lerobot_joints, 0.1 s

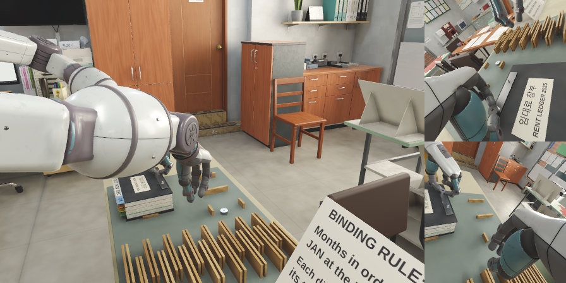R joints 89 20 -102 82 84 -34 3, 712 146 936, -3 6 -100, 48 87 3, 14, tips 21 41 153, 33 75 154, 9 75 154. L joints 47 77 -69 108 55 -27 21, 572 417 863, 5 -2 -100, -92 38 -5, 7, tips 23 -38 133, 27 -75 135, 9 -54 81. Torso joints 560. Base. Camera 751 -589 1351, 2 94 -34, 100 -2 -2
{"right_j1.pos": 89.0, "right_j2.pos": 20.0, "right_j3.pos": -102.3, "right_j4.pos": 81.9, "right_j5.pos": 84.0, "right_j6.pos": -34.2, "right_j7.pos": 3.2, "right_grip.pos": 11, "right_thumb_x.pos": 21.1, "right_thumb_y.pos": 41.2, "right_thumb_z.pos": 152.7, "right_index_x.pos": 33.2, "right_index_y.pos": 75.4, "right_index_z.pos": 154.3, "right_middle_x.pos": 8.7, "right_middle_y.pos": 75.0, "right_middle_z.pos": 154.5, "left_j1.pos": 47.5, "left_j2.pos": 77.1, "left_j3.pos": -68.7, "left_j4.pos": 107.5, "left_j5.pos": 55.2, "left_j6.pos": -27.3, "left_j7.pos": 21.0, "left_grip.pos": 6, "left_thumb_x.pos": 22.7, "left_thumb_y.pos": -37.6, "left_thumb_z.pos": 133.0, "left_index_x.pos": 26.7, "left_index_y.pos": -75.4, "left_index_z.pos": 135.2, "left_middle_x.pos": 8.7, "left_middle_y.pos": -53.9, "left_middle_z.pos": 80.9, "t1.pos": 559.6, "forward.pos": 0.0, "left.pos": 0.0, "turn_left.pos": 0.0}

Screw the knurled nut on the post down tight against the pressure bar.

{"right_j1.pos": 89.1, "right_j2.pos": 20.1, "right_j3.pos": -102.3, "right_j4.pos": 82.1, "right_j5.pos": 83.9, "right_j6.pos": -34.1, "right_j7.pos": 3.3, "right_grip.pos": 11, "right_thumb_x.pos": 21.1, "right_thumb_y.pos": 41.2, "right_thumb_z.pos": 152.7, "right_index_x.pos": 33.2, "right_index_y.pos": 75.6, "right_index_z.pos": 154.4, "right_middle_x.pos": 8.7, "right_middle_y.pos": 75.3, "right_middle_z.pos": 154.4, "left_j1.pos": 54.1, "left_j2.pos": 77.1, "left_j3.pos": -75.2, "left_j4.pos": 104.5, "left_j5.pos": 76.7, "left_j6.pos": -24.5, "left_j7.pos": -6.4, "left_grip.pos": 0, "left_thumb_x.pos": 26.2, "left_thumb_y.pos": -52.9, "left_thumb_z.pos": 126.4, "left_index_x.pos": 29.6, "left_index_y.pos": -59.5, "left_index_z.pos": 127.3, "left_middle_x.pos": 8.7, "left_middle_y.pos": -54.9, "left_middle_z.pos": 78.9, "t1.pos": 559.4, "forward.pos": -0.2, "left.pos": 0.0, "turn_left.pos": 0.0}
